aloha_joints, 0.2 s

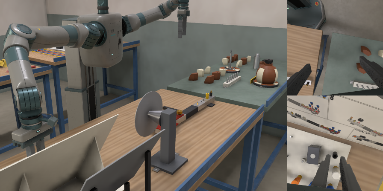R joints 54 105 -90 67 -66 62 -33, 210 -893 71, 0 0 -100, -17 -98 0, 25. L joints 112 68 -83 120 -68 109 -123, 447 375 371, 0 0 -100, 0 100 0, 128. Torso joints 767. Base. Camera 830 -1605 648, -30 89 -33, 95 31 -1
[1.956, 1.179, -1.447, 2.100, -1.186, 1.901, -2.147, 1.00, 0.946, 1.826, -1.574, 1.177, -1.158, 1.081, -0.580, 0.20, 0.767, 0.000, 0.000, 0.000]

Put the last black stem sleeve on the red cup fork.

[1.956, 1.179, -1.447, 2.099, -1.186, 1.901, -2.147, 1.00, 0.943, 1.810, -1.609, 1.169, -1.139, 1.047, -0.587, 0.20, 0.767, 0.000, 0.000, 0.000]
